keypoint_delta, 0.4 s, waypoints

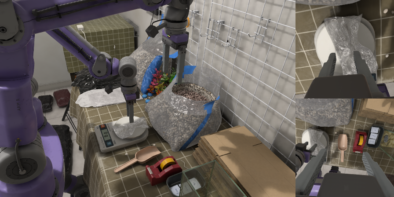R 79 338 642, 0 100 0, 45 0 -89, 72. L -77 612 756, -1 100 0, 29 1 -96, 35. Camera 704, 0 56 83, 100 0 0

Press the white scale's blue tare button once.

R443558504531501438469501561 L481433525513499461491499538
